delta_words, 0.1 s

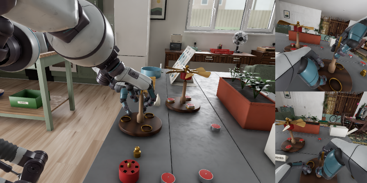R 27 283 684, 14 91 39, 94 0 -33, 27, tips 23 31 153, 33 76 154, 9 81 155. L 1 364 748, 21 71 -67, -98 16 -13, 34, tips 23 -31 152, 34 -85 155, 9 -85 155. Base. Camera 406, 1 34 94, 100 -3 0

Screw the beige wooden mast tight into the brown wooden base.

R right 1 down 16 tipaway 8 ccw 19 tipright 1 open 19t499491500i500513501m500510500 L down 10 tipaway 0 open 7t487508500i500500500m499500500 B500500500
